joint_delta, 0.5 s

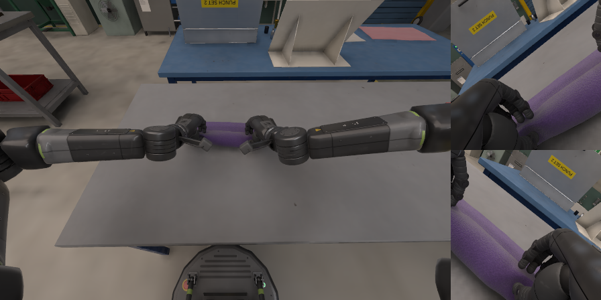R joints 107 41 -120 123 18 -57 104, 523 -90 45, 32 15 -93, 92 19 35, 21, tips 15 29 124, 21 64 125, 4 66 125, -13 61 122, -28 63 109. L joints 92 44 -102 121 20 -60 90, 532 87 46, 32 -15 -93, -92 19 -35, 19, tips 16 -31 123, 21 -64 125, 4 -67 125, -12 -62 122, -28 -64 109. Torso joints 206. Base. Head 0 46. Camera 137 0 483, 60 0 -80, 0 -100 0

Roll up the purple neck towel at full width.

R519496499488563524477503t500498500i500502500m500500500r500504500l500504500 L517497502488560510478504t500503501i500499500m500500501r500497500l500497500 B500500500
